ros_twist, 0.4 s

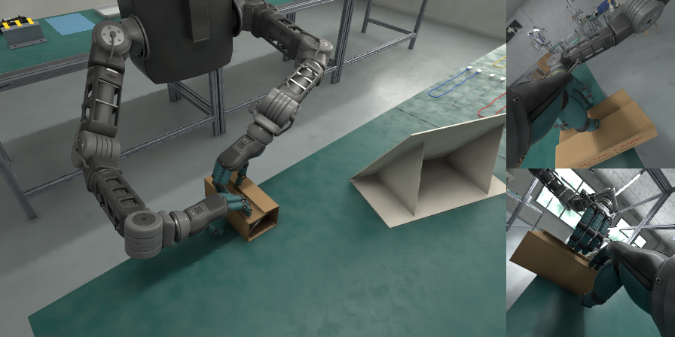R 603 -225 855, 5 60 -80, 5 79 61, 65, tips 15 7 124, 21 87 125, 4 87 125, -12 88 122. L 537 -180 893, 0 -13 -99, -1 99 -13, 36, tips 14 -21 124, 21 -73 126, 4 -72 125, -12 -73 121. Base. Camera 1070 -518 1492, -60 46 -66, 60 80 1

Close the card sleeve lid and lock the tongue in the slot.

right_twist: {linear: {x: -0.002, y: -0.002, z: 0.000}, angular: {x: 0.00, y: 0.00, z: 0.00}}
right_gripper: {position: 0.050}
right_thumb: {thumb_x: 0.000, thumb_y: 0.000, thumb_z: 0.000}
right_index: {index_x: 0.003, index_y: -0.002, index_z: 0.000}
right_middle: {middle_x: -0.001, middle_y: -0.003, middle_z: -0.002}
right_ring: {ring_x: 0.000, ring_y: 0.000, ring_z: 0.000}
left_twist: {linear: {x: 0.000, y: -0.003, z: 0.000}, angular: {x: 0.00, y: 0.00, z: 0.00}}
left_gripper: {position: 0.037}
left_thumb: {thumb_x: 0.000, thumb_y: 0.000, thumb_z: 0.000}
left_index: {index_x: 0.000, index_y: 0.000, index_z: 0.000}
left_middle: {middle_x: 0.000, middle_y: 0.000, middle_z: 0.000}
left_ring: {ring_x: 0.000, ring_y: 0.000, ring_z: 0.000}
cmd_vel: {linear: {x: 0.000, y: 0.000}, angular: {z: 0.000}}
